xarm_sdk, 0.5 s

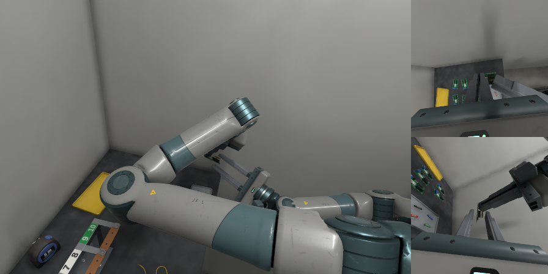R 516 415 155, 62 78 10, 36 -40 84, 34. L 540 457 177, 41 25 -88, -8 -95 -30, 7. Camera -141 514 744, 80 -5 -60, 3 -99 12
right.set_servo_cartesian([516.1, 414.8, 155.2, 83.3, -31.7, 145.0])
right.set_gripper_position(226)
left.set_servo_cartesian([540.3, 456.5, 177.1, -161.0, -21.8, -12.1])
left.set_gripper_position(45)

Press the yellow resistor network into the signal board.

right.set_servo_cartesian([522.8, 422.8, 156.3, 84.2, -31.2, 144.6])
left.set_servo_cartesian([540.4, 455.8, 177.6, -161.0, -21.9, -12.1])
left.set_gripper_position(0)
